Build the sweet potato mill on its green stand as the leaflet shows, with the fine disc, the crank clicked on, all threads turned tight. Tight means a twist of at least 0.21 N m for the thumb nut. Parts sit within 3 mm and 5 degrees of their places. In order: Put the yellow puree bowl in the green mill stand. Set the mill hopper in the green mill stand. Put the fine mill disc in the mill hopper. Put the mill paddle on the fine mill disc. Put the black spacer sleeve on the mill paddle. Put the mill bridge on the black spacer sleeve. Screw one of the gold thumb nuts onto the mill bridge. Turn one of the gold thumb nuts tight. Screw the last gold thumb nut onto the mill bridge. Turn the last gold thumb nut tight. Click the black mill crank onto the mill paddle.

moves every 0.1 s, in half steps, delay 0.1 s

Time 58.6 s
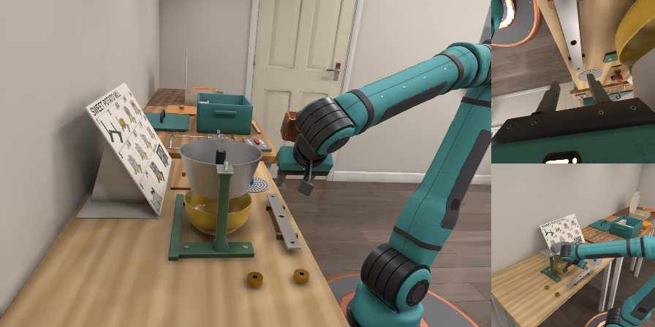C520 R535583437492577564401500488052

R494570499
R497538500
R499520498
hold
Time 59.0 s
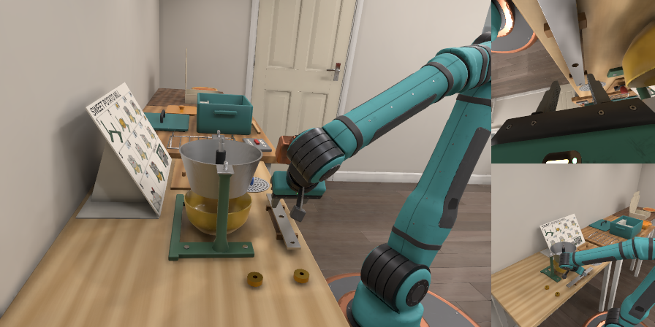C520 R534595437493577564401500489052

hold
hold
R500506500
R497516500498502501500
R493532498
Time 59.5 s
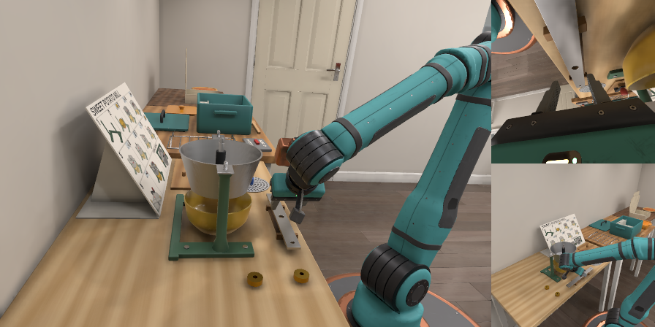C520 R533596437493577564401500489052

R490542497
R492540499
R494532499
R497520500
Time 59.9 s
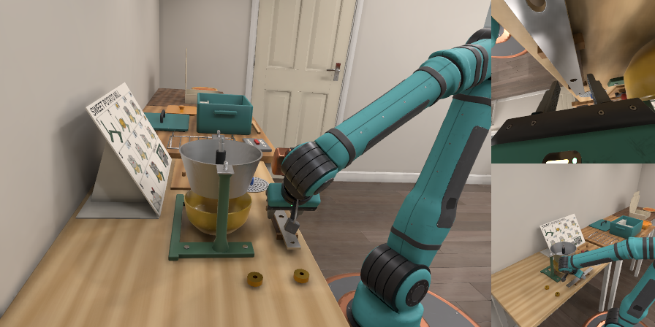C520 R532603436493577563401500490052

hold
hold
hold
hold
R502498499501500502460
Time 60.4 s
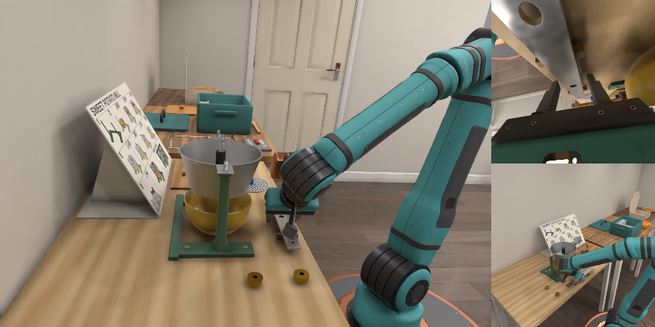C520 R531605436493577563401500490052

R502498499501500502460
R502498499500500500460
hold
R503494500
